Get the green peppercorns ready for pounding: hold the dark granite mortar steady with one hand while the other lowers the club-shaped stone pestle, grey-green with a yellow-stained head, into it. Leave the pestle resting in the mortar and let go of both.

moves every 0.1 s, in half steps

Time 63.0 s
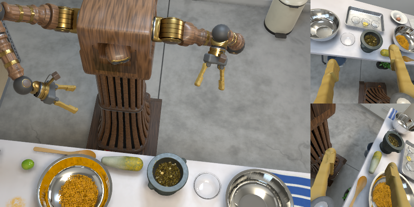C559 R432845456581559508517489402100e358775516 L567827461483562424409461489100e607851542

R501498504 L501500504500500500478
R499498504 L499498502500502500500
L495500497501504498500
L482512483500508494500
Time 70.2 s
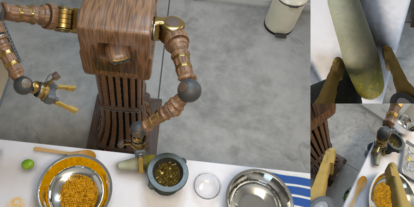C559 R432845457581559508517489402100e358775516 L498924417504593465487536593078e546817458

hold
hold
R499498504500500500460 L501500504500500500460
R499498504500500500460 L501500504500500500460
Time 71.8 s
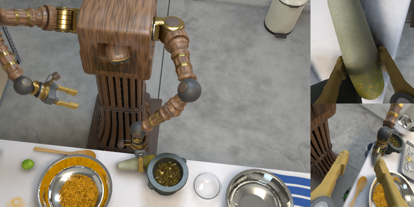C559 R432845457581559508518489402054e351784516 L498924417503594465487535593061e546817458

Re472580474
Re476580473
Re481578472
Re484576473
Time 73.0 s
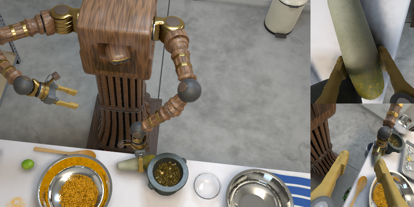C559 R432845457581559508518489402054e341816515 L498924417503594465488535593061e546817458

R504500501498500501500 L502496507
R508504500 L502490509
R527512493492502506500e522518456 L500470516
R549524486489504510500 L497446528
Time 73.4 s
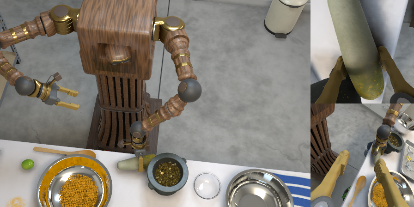C559 R434846455580560507517488402054e341822514 L498923418504594465488535593061e546817458

R575538476482504514500 L494412538
R594550467476506519500 L493384548499498502500
R607556462473506522500e573498399 L499372543498496506500
R614560460471506523500 L504366530499494512500
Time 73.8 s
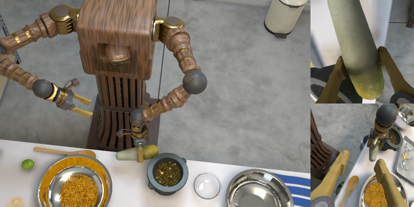C559 R448854450573568498517479404054e347821503 L497907424502594465486535593061e550806460

R617560459471506523500 L517368505499488520500
R617562457471508523500 L529368477498484531500
R617562457471508523500e618488401 L542372453496478536500
R619562457469508525500e622492408 L550376439497476541500
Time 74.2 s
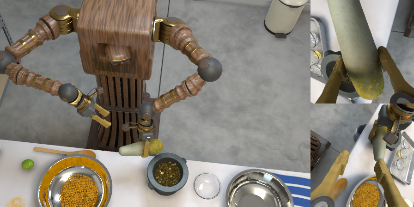C559 R466864442564575485517467407054e361817489 L502888420491593464473532591061e563795468

R617560459469506525500e630502415 L555396432497476543500
R617560459469506523500e637518423 L557418428496476545500
R617560459471508523500e642524433 L558446429496476545500
R617562459471508523500e652532441 L558468429496474545500
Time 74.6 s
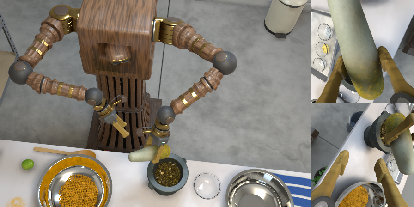C559 R484874435553579471519455413054e381817477 L510877408474588462454524586061e578796477

R617560457471508523500 L558482431497474543500e536564505
R617560459471508523500 L557486433495476540500
R617562459473506522500 L550490443497478534500
R614560460476506519500 L541488455497482528500
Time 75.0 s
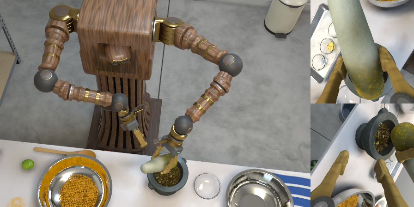C559 R503884428542580458522446419054e405821470 L519877397460581456440513579061e586805480

R607554464482504514500 L528488474497488520500
R593548471 L515490490
R570534479493502504500
R545522487
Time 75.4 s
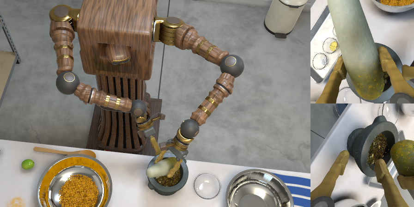C559 R518892422538580453524442422054e426826471 L522876394457578454436509576061e588808481

R522510496
hold
L500490508
R498500506
hold
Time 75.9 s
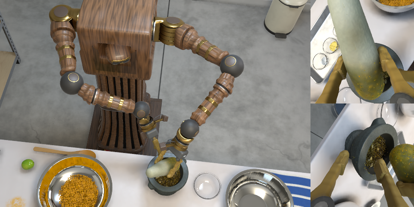C559 R520893421538579452524442422054e429827472 L522876393457578454436509576061e588808481

hold
L500490508
hold
R498496508
R497496512 L497488510
hold
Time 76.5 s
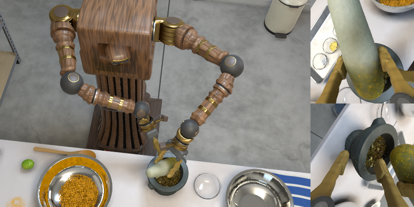C559 R520893421538579452524442422054e429827472 L521876393457578454436509576061e588808481

hold
R498496508
hold
hold
R498502506
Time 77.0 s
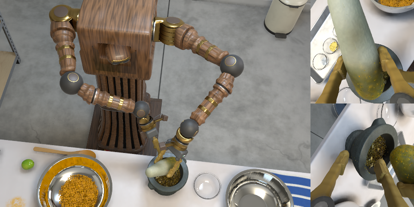C559 R519893422538579452524442422054e429827471 L521876394457578454436509576061e588808481

R499508502
R505522495
R511536489e528548512
R515546481e537556516
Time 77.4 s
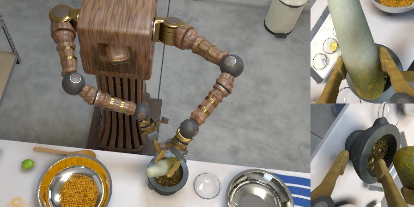C559 R521897420538579452524442422054e431829472 L521876394457578454436509576061e588808481

R518546480e547558519
R514536485
R510524494
hold
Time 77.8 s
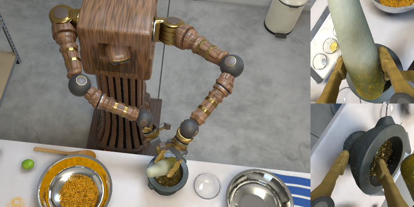C559 R523903416538579452524442422054e436835474 L521876394457578454436509576061e588808481

hold
hold
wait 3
R498496506
hold
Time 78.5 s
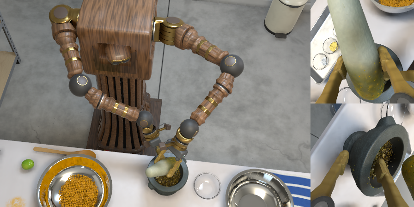C559 R523903416538579452524442422054e437835474 L521876394457578454436509576061e588808481

hold
hold
hold
R496496507499500502460
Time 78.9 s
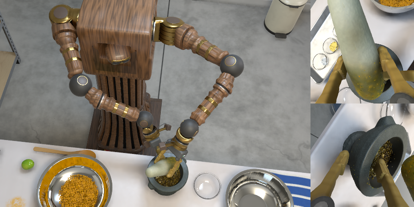C559 R524903416538579452524442422054e437835474 L521876394457578454436509576061e588808481

R496496507499500502460
R498496508499500502460
R498492506498498499464
hold
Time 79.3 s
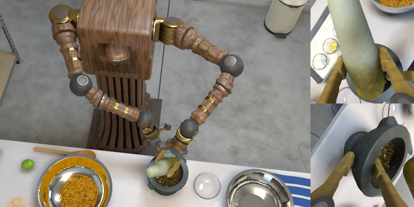C559 R523904416537580453525443422033e437836475 L521876394457578454436509576061e588808481

hold
hold
hold
L500494508
L500500508
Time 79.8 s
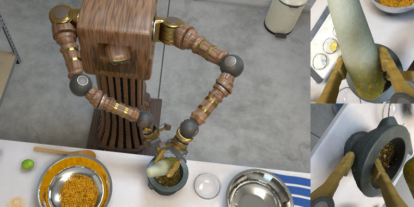C559 R523904416537580453525443422033e437836474 L521876394457578454436509576061e588808481

L500516508498500501500
L500540508
L500562508496500501500
L500576508496500501500
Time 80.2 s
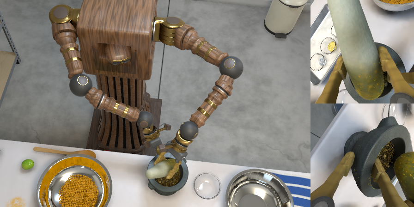C559 R523904416537580454525443422033e437836474 L521882393456577453436509576061e588810480

L499572510
L499558510
L499542510
L499528510
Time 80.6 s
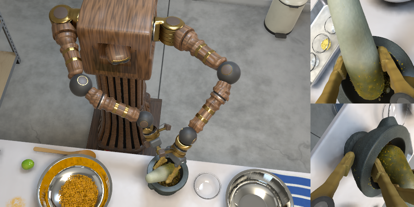C559 R523904416537580454525443422033e437835474 L521894393456576453436510576061e586815478

L499516510
L499510510500500500500
hold
hold
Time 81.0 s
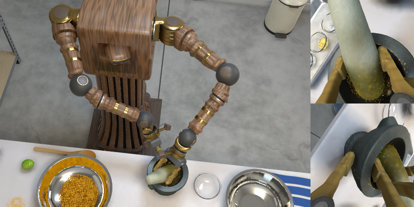C559 R523904416537580454525443422033e437836475 L521897393456576453436510576061e585816477

hold
hold
L497500510498500499510
L497500510498500499509
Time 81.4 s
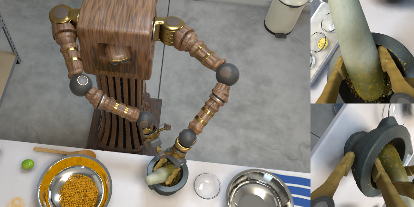C559 R523904416537580454525443422033e437836475 L521897393455576453436510576063e585817477

hold
hold
hold
hold
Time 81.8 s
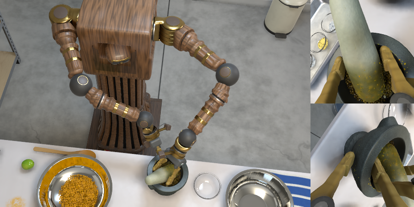C559 R523904416537580454525443422033e437836475 L521897393455576453436510576071e585817477

hold
hold
hold
L498498506
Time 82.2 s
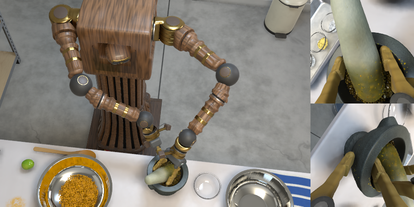C559 R523904416537580454525443422033e437836475 L521897393455576453436510576071e585817477

hold
hold
hold
R499492504496500499515 L501494511
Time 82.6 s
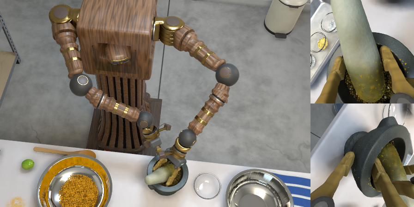C559 R523904416537580454525443422033e437836475 L521897393455576453436510576071e585817477

L504486516
R498492506 L516470525
R495494509 L526452536
R490484514 L539432548
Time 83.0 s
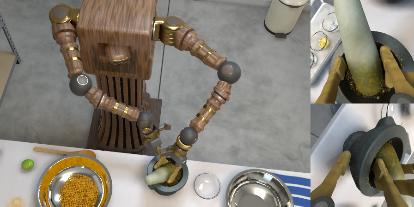C559 R524903416538580453525442422048e437835474 L523894395455576452436510576071e588815479

R484470523 L547420558
R476450535 L555416566
R467432547 L559420574
R454418556e432454482 L561428581
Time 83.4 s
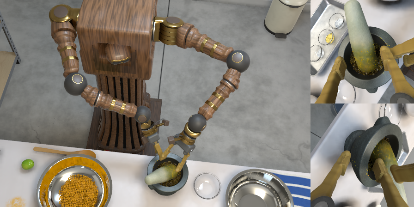C559 R520897420538579452525442423048e432830472 L531882404456576452436511576071e598813492

R442414563 L559436582
R423418571 L551448574
R408426575e386478492 L540460558
R402436573e380514499 L525474540
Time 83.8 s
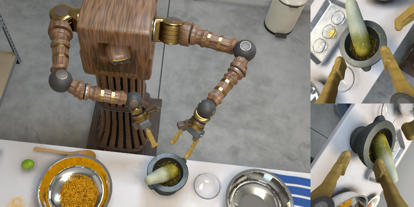C559 R510884429538579452525441423048e417821470 L540873415456576452436511576071e606816507

R406446566e385542504 L515486523
R428462551500502500500e417546507 L505492512
R451476535e442540507
R476488520
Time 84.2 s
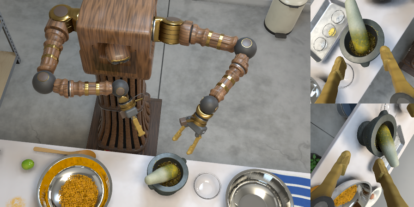C559 R497877438538579452524441423048e402825471 L541871417456576452436511576071e608817510

hold
hold
hold
hold
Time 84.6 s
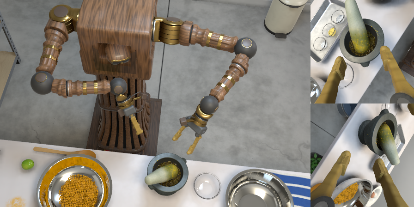C559 R496876439538579452524441423048e401827471 L541871417456576452436510576071e608817510

hold
hold
R501500504
hold
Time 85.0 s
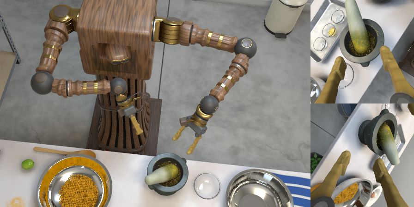C559 R496876439538579452524441423048e401827471 L541871417456576452436511576071e608817510

hold
R501500504
hold
hold
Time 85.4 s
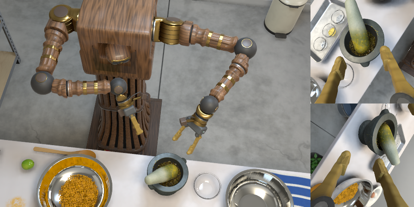C559 R496876439538579452524441423048e401827471 L541871417456576452436511576071e608817510

done
